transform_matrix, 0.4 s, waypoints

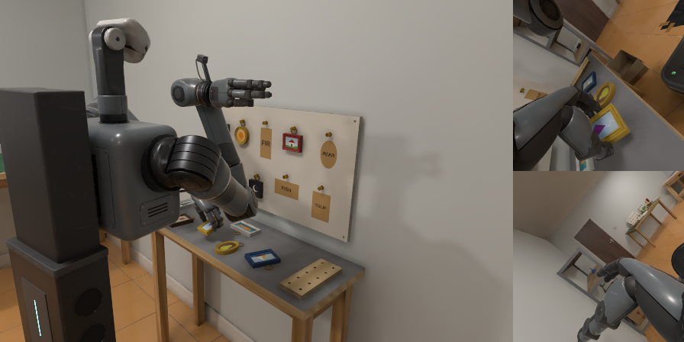R 289 -258 571, 63 -78 0, -78 -63 0, 96, tips 17 -10 123, 29 104 124, 6 104 124, -13 40 66. L 467 75 63, 31 -6 -95, 20 98 0, 54, tips 16 -9 123, 27 -80 125, 6 -80 124, -13 -42 57. Base. Camera -431 -726 596, 80 54 -26, 56 -83 2
right matrix: 0.002 -0.781 0.625 0.289 -0.002 -0.625 -0.781 -0.258 1.000 0.000 -0.003 0.571; gripper: 0.096; thumb: 0.017 -0.010 0.123; index: 0.029 0.104 0.124; middle: 0.006 0.104 0.124; ring: -0.013 0.040 0.066
left matrix: -0.928 0.200 0.315 0.467 0.190 0.980 -0.064 0.075 -0.321 0.001 -0.947 0.063; gripper: 0.054; thumb: 0.016 -0.009 0.123; index: 0.027 -0.080 0.125; middle: 0.006 -0.080 0.124; ring: -0.013 -0.042 0.057
base: 0.000 0.000 0.000

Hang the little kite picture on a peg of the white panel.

right thumb: 0.017 -0.011 0.123; middle: 0.006 0.105 0.124
left matrix: -0.795 0.199 0.573 0.495 0.163 0.980 -0.115 0.102 -0.584 0.001 -0.812 0.080; gripper: 0.039; thumb: 0.018 -0.034 0.120; index: 0.026 -0.068 0.123; middle: 0.006 -0.067 0.121; ring: -0.013 -0.041 0.057
